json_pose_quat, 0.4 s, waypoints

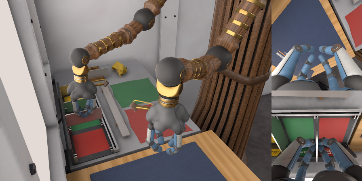R 806 -69 114, 8 -1 -100, 80 60 6, 6, tips 0 -13 177, 12 1 178, 1 13 178, -12 -2 177. L 644 365 209, 0 0 -100, 0 -100 0, 28, tips 0 24 179, 23 0 179, 0 -23 178, -23 0 178. Base. Camera 992 818 794, -39 -74 -54, -88 48 -2
{"right": {"position": [0.806, -0.069, 0.114], "rotation": [0.036, 0.447, 0.894, 0.015], "gripper": 0.006, "thumb": [0.000, -0.013, 0.177], "index": [0.012, 0.001, 0.178], "middle": [0.001, 0.013, 0.178], "ring": [-0.012, -0.002, 0.177]}, "left": {"position": [0.644, 0.365, 0.209], "rotation": [0.000, -1.000, 0.000, 0.001], "gripper": 0.028, "thumb": [0.000, 0.024, 0.179], "index": [0.023, 0.000, 0.179], "middle": [0.000, -0.023, 0.178], "ring": [-0.023, 0.000, 0.178]}, "base": [0.000, 0.000, 0.000]}

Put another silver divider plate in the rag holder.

{"right": {"position": [0.806, -0.072, 0.114], "gripper": 0.000, "thumb": [0.002, 0.004, 0.166], "index": [-0.015, -0.011, 0.159], "middle": [-0.007, -0.013, 0.160], "ring": [0.011, 0.012, 0.161]}, "left": {"position": [0.645, 0.365, 0.209], "rotation": [0.001, -1.000, 0.000, 0.000], "thumb": [0.000, 0.025, 0.178], "middle": [0.000, -0.023, 0.179], "ring": [-0.023, 0.000, 0.179]}}
